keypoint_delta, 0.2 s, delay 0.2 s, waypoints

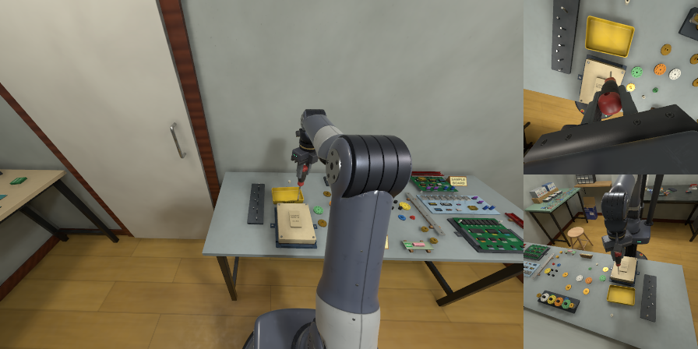R 169 454 551, 0 100 0, 85 0 53, 31. Base. Camera 1505, 0 64 77, 100 0 0

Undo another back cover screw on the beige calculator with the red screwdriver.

R480505499503500541497500463 B500500500
